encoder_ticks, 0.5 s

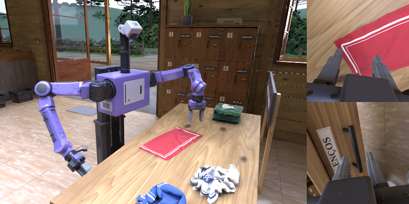R joints 83 145 31 123 20 -24 -59, 192 -430 716, 81 15 -57, -56 -10 -82, 33. L joints 110 40 71 101 -47 -98 48, 500 148 933, 0 0 -100, -64 -77 0, 60. Torso joints 696. Base. Camera 1024 -1007 1414, -57 77 -29, 80 60 2
2992,3695,2402,3446,2275,1776,1375,33,3294,2508,2860,3202,1517,931,2590,60,696,0,0,2048

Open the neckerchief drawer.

3098,3633,2340,3410,2345,1849,1279,33,3293,2508,2860,3202,1516,932,2589,60,697,0,0,2048
